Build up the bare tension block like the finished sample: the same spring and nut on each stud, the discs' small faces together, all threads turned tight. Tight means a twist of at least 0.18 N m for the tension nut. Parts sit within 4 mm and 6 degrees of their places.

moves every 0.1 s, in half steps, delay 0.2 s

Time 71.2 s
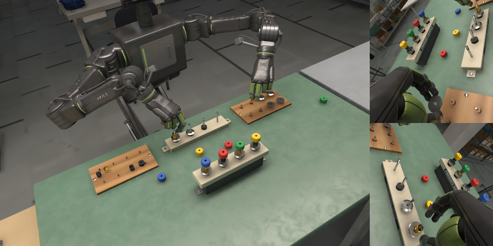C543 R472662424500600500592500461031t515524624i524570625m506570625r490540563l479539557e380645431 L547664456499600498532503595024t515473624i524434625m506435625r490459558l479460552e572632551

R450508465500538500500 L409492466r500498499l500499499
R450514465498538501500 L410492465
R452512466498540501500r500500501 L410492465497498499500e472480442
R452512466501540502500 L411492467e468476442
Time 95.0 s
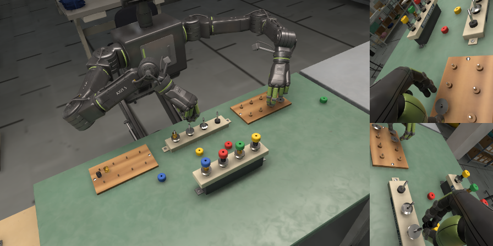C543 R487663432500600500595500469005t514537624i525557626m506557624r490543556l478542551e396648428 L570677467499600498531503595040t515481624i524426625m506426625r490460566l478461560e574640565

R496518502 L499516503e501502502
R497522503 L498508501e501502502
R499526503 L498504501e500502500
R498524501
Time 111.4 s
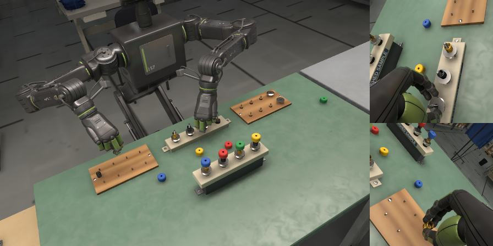C543 R432663405500600500575500434006t514537624i524557625m506558625r490542556l478541551e349644449 L500676437504596526529474592029t515475624i524431626m506430625r490457557l478459551e548626511

R593490549500486500500 L502442505m500499500r500501504e493466503
R593490549500486500500 L516426511r500499503l500500503
R593494547500486500500 L533432525r500500502l500500502
R595490548499486498500 L557456540497498499500r500500502
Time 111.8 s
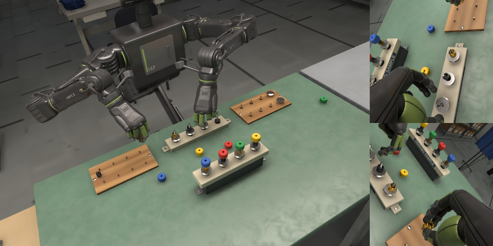C543 R452662415500600500582500442006t514537624i524557625m506558625r490542556l478541551e364646438 L501666438504596526529474592040t515481624i524426626m506426625r490459563l479461557e548620512

R595490548499486498500 L575488552496500500500
R595490548500486500500 L584506557495500502500r500501501l501500501
R593492549500486500500 L584510557495500502500r500501501e556514578
R593492547500488500500 L581508556492500501500
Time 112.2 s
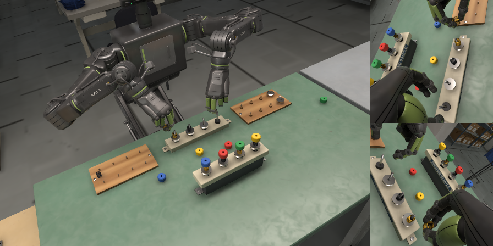C543 R472660425500600500587500451006t514537624i524557625m506558625r490542556l478541551e384647430 L516661448504597523528477593040t515481624i524426626m506426625r490459565l479461559e558621525

R590492546499488498500 L580508557492502501500r500500501
R585492544499486498500e583486494 L582510558492502501500
R577494541500486500500 L581508556492500501500
R557500530499486498500 L581508556492500501500
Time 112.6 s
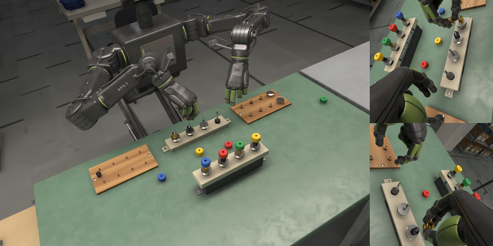C543 R492659434500600500592500460006t514537624i524557625m506558625r490542556l478541551e403645427 L534663459503599517529483594040t515481624i524426626m506426625r490460566l479461559e568625543

R534508518499488498500 L581510556492500501500
R515508509500492500500 L579510555492500501500
R504506505502494499500 L578508553494502501500e509520575
L579508555494502501500e504514573
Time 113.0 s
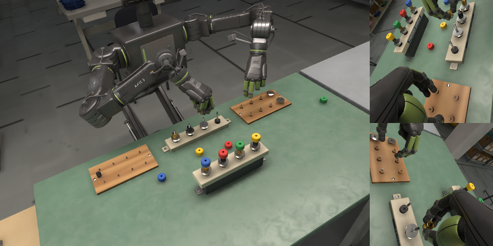C543 R501660439499600500595500468006t514537624i524557625m506558625r490542556l478541551e412645428 L552666471501599510529490595040t515481624i524426626m506426625r490460566l479461559e573632561

L578508553492500501500
L572518549492500501500
L560528542492500501500
L536532528492502501500
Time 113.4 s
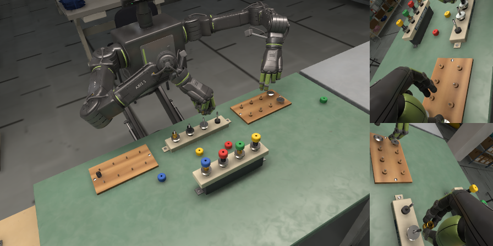C543 R501661439500600500595500469006t514537624i524557625m506558625r490542556l478541551e411646428 L569669482500600504530496595040t515481624i524426626m506426625r490460566l479461559e573636576

L516530512494502501500
L502520504496500500500
L498512501
L496504502498500501500
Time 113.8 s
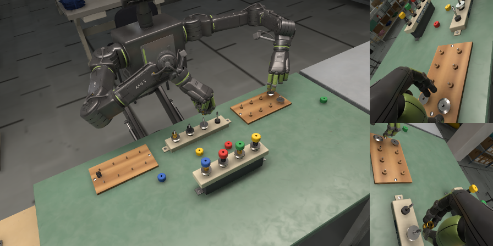C543 R501661439500600500595500469006t514537624i524557625m506558625r490542556l478541551e411646428 L575676486500600499531501595040t515481624i524426626m506426625r490460566l479461559e573639582

R498498501
hold
hold
hold
hold
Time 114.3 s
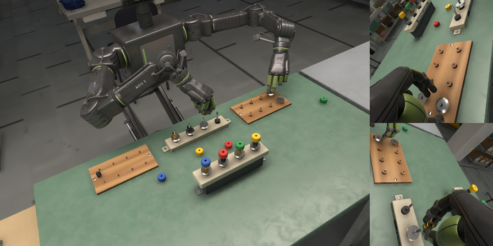C543 R501661439500600500595500469006t514537624i524557625m506558625r490542556l478541551e411646428 L574676486499600498531502595040t515481624i524426626m506426625r490460566l479461559e572639583

R496498500 L496496500
R493500499 L495496498
hold
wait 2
R498504501 L496504502
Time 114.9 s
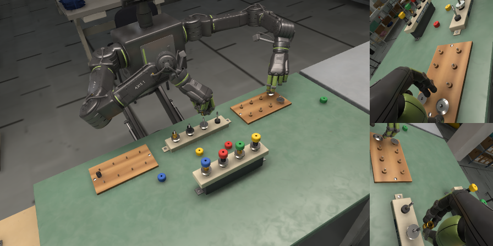C543 R501661439500600500595500469006t514537624i524557625m506558625r490542556l478541551e411646428 L574676486499600498531502595040t515481624i524426626m506426625r490460566l479461559e573639582

R497510503 L496512502
R495514504 L496522502
R497516503 L496526502
R496518502 L496524502
R498520501 L498516501
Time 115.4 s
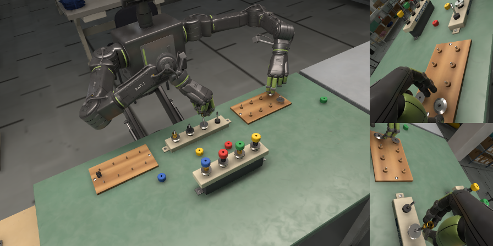C543 R500664439500600500595500469006t514537624i524557625m506558625r490542556l478541551e410648428 L574680486499600498531502595040t515481624i524426626m506426625r490460566l479461559e572641583

R498522501 L498508501
R496524502 L498504501
R496524502t504515495r499501500l500501499
R498520501 Lt500496501i500506500m500505500
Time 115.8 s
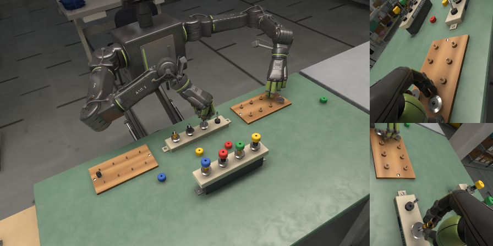C543 R501669439500600501595500469006t514537624i524557625m506558625r490542556l478541551e409651428 L574684486499600498531502595040t515481624i524426626m506426625r490460566l479461559e572641583

R497514499 L497496499500502500500
R497508499 Lt500496500i500506500m500505500
R497504499 Lt500495500i500506500m500505500
R496502502 L498498501t500495500i500506500m500505500
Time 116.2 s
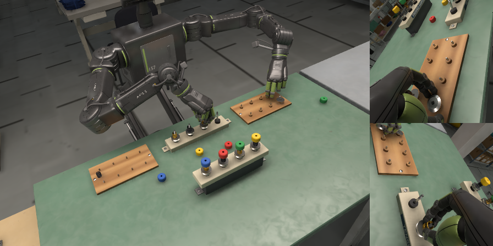C543 R501673439500600501595500469006t515537624i524557625m506558625r490543556l478542551e408653428 L574684486499600498531502595033t515478625i524431626m506430625r490460566l479461559e572641583

R496500502 Li500506500m500505500
Lt500497499i499503499m500501499
Lt501490497i499505498m500504498r500500498l500500499
Lt502483495i498508497m500507497r500500497l500500497
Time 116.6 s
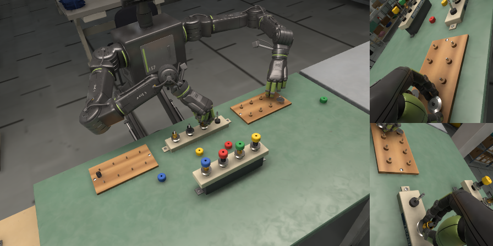C543 R500674439500600500595500469006t515537624i524557625m506558625r490543556l478542550e408653428 L574684486499600498531502595027t515476625i524435626m506434626r490460566l479461559e572641583

R498498501 Lt502481495i498510497m500508497
Lr500500497
Rt502507498i499495499m500496499 L496496502m500508497r500500497l501499498
R498498501500502500500t500501500i500499500m500499500 L496492502l501499498
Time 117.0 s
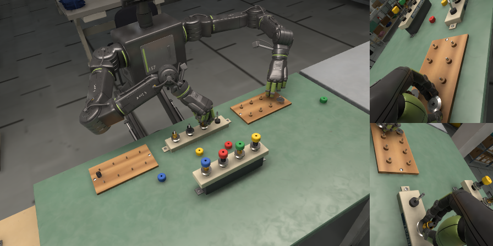C543 R500674439500600500595500469006t515537624i524557625m506558625r490543556l478542550e408653428 L574684486499600498531502595025t515474624i524435626m506434625r490460563l479461557e572641583

R498494501t500498500i500502500m500502500 L498478501r500500497l501499498
R496488502t500496500i500504500m500504500 L498456501l500500498
R496472500t500493500i500508500m500509500r500499502l500499501 L494432496r500499497l500500498e500478491
R496452500t500493500i500508500m500509500r500498504l501498505 L485414491e502470484
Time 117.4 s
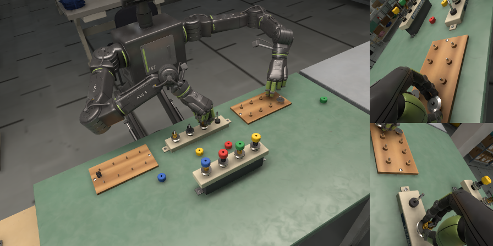C543 R501673439500600501595500468010t515534624i524559626m506559625r490543556l478542550e408653428 L574681486499600498531502595025t515474624i524435626m506434625r490460560l479460554e572641583

R483440492i500505500m500505500r500499503l500498504 L464420479t501483495r500499498l500499498
R458442479m500501500r500499506l501498506 L437448462
R433460466 L418472447i499510497r499499499
R419484459r500499505l501500504 L411484441
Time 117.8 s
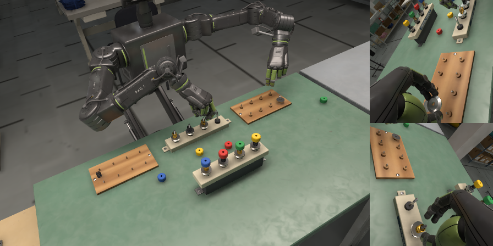C543 R498663438500600500595500469025t515527624i524567626m506568625r490541560l478540554e407647427 L569665483499600498531502595025t515474624i524435626m506434625r491459557l479459552e573635577

R411502456r500500502l501500502 L411488441
R411506456r500500502 L412492445r500499499l500499499e496480436
R411506456l500500501 L412492445e492476432
R411506456 L412490445e488476429
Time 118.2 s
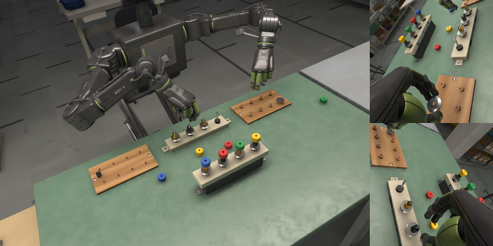C543 R481661429500600500595500468025t515527624i524567626m506567625r490540565l479539559e389649429 L551663470499600499532502595025t515474624i524435625m506434625r490458557l479459551e573632563

R411504456 L412490443
R411506456 L413490442
R411506456 L418492447
R412506458e427488538 L424492450497498499500
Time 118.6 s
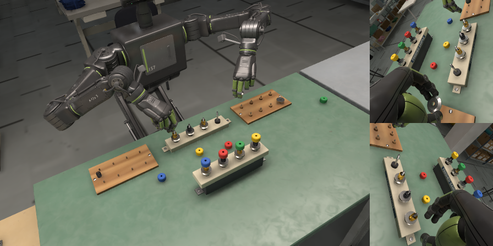C543 R462662419500600500595500469025t515527624i524567626m506567625r490540566l478539560e370649435 L532661457499600499532501595025t515474624i524435625m506434625r490457556l478458551e570627547

R413504457 L437494460
R413504457 L456496474
R413504457 L474500485e489492479
R414506459 L489502494e493492490
